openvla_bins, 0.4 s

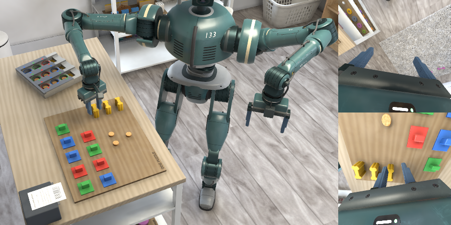R -310 -15 1727, -3 74 68, -71 46 -53, 38. L 336 46 1452, -2 74 67, 97 19 -18, 110. Base. Camera 2092, 2 -74 -67

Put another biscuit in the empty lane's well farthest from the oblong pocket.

174 172 84 129 127 127 87 128 128 128 128 128 128 255 128 128 128
